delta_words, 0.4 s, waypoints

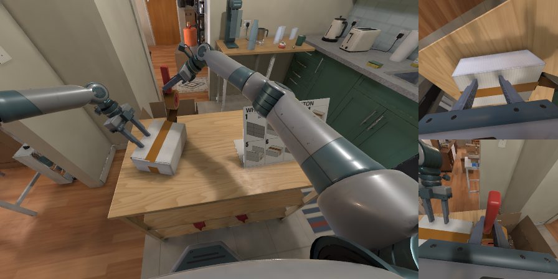R -215 371 687, -80 59 10, 14 1 99, 22. L -311 522 465, 41 91 -5, 13 0 99, 62. Base. Head -8 48. Camera 642, 0 75 67, 100 0 0

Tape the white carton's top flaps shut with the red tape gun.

R left 5 down 22 away 6 tipnear 2 close 22 L left 1 down 7 near 1 tipaway 0 B500500500 E501500
